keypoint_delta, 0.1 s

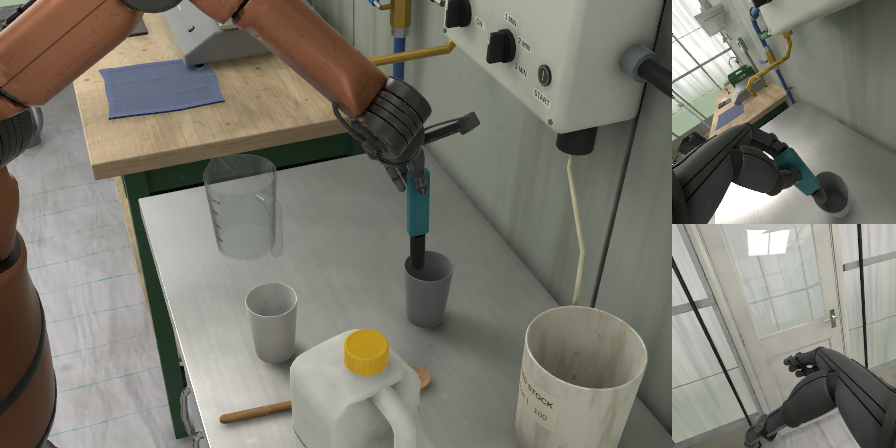R -491 612 280, 87 41 -27, -27 -7 -96, 81, tips 13 -10 103, 18 89 104, 3 90 105, -11 90 102. L 104 623 933, 35 93 10, 27 0 -96, 13, tips 12 -27 104, 17 -53 105, 4 -53 105, -10 -48 102. Camera 1748, -1 60 80, 100 1 0

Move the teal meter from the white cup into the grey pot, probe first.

R501500500 L515528505496501512503501489t502480492i500513495m500508497r500500500
